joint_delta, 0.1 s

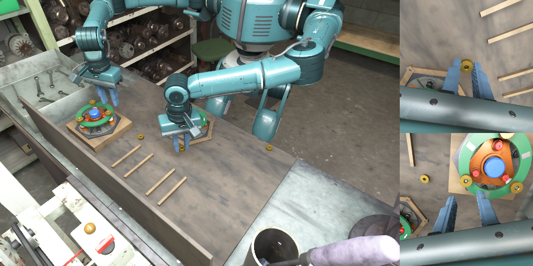R joints 91 48 -91 85 -89 89 -155, 523 -277 137, 0 0 -100, 22 -97 0, 33. L joints 91 7 -104 68 -84 78 -72, 526 3 78, 1 0 -100, 74 -67 1, 19. Torso joints 370. Base. Camera 932 313 650, -60 -36 -71, -52 86 0

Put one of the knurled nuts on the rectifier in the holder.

L521502501553507505815481 B500500500
